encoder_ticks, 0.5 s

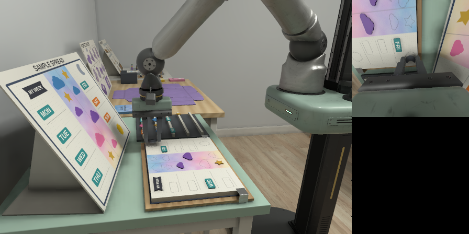R joints -32 52 -24 92 28 42 83, 587 150 46, 0 -1 -100, 100 4 0, 27. Torso joints 538. Base. Camera 602 855 356, -11 -94 -33, -99 12 1
1680,2643,1771,3093,2369,2530,2988,27,538,0,0,2048

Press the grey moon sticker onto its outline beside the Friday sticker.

1681,2654,1776,3086,2374,2524,2989,23,538,0,0,2048
